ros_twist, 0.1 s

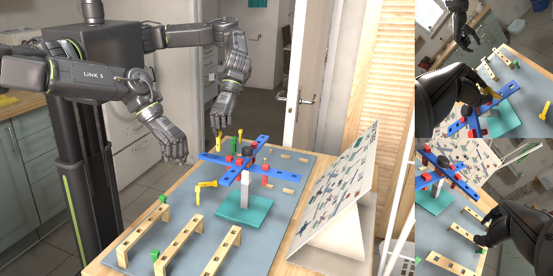R 462 -220 1084, -3 -1 -100, 100 -4 -3, 16, tips 13 20 104, 13 60 106, 5 36 63, -9 34 56, -18 33 50. L 492 -25 1087, 0 1 -100, 0 100 1, 5, tips 13 -26 105, 14 -50 106, 5 -38 53, -8 -35 48, -18 -35 43. Base. Camera 860 -811 1476, -41 80 -43, 89 45 -2

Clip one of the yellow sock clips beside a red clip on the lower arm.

right_twist: {linear: {x: 0.000, y: 0.000, z: 0.000}, angular: {x: 0.00, y: 0.00, z: 0.00}}
right_gripper: {position: 0.016}
right_thumb: {thumb_x: 0.000, thumb_y: 0.000, thumb_z: 0.000}
right_index: {index_x: 0.000, index_y: 0.000, index_z: 0.000}
right_middle: {middle_x: 0.000, middle_y: 0.000, middle_z: 0.000}
right_ring: {ring_x: 0.000, ring_y: 0.000, ring_z: 0.000}
right_little: {little_x: 0.000, little_y: 0.000, little_z: 0.000}
left_twist: {linear: {x: 0.000, y: 0.000, z: 0.000}, angular: {x: 0.00, y: 0.00, z: 0.00}}
left_gripper: {position: 0.000}
left_thumb: {thumb_x: 0.000, thumb_y: 0.000, thumb_z: 0.000}
left_index: {index_x: 0.000, index_y: 0.000, index_z: 0.000}
left_middle: {middle_x: 0.000, middle_y: 0.000, middle_z: 0.000}
left_ring: {ring_x: 0.000, ring_y: 0.000, ring_z: 0.000}
left_little: {little_x: 0.000, little_y: 0.000, little_z: 0.000}
cmd_vel: {linear: {x: 0.000, y: 0.000}, angular: {z: 0.00}}
